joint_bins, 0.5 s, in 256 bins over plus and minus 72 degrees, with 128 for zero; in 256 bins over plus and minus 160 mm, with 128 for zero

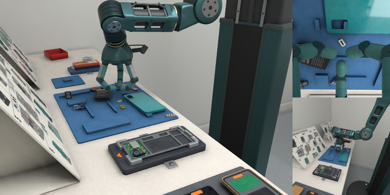R joints 20 7 87 -38 -107 -76, 353 -170 45, 0 0 -100, 67 74 0, 17, tips 0 -17 137, 15 8 136, -15 8 137. Torso joints 814. Base. Camera 807 496 369, -59 -70 -40, -76 65 0

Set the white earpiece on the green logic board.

128 130 112 130 139 137 30 128 128 128 128 128 128 128 128 128 128 128 128 128
